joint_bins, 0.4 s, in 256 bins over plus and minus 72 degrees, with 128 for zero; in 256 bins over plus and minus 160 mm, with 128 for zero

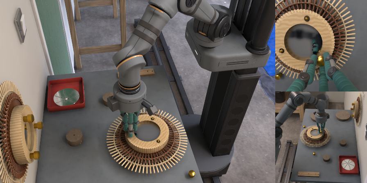R joints -62 25 42 91 -15 55 28, 466 385 99, 0 0 -100, 10 99 0, 20. Torso joints 779. Camera 544 1011 886, -12 -71 -69, -99 16 0

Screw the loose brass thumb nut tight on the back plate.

119 140 131 123 127 132 212 23 128
